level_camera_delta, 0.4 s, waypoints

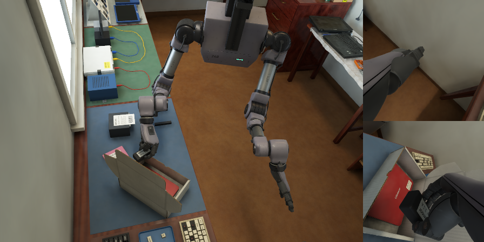R -93 1049 725, -40 86 -33, 65 0 -76, 36, tips 15 21 124, 23 72 125, 5 72 125, -12 43 56, -28 40 50. L 436 1030 497, -52 71 -48, -86 -42 30, 29, tips 55 -104 74, 30 -143 97, 5 -153 102, -20 -145 97, -44 -120 88. Base. Camera 1989, 5 75 66, 100 -7 0

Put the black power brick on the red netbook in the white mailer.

R506558444499471500485t503534488i498481495m500482494r500500500l500499500 L500500500500500500500i500501501m500500499r500500500l500498497 B500500500
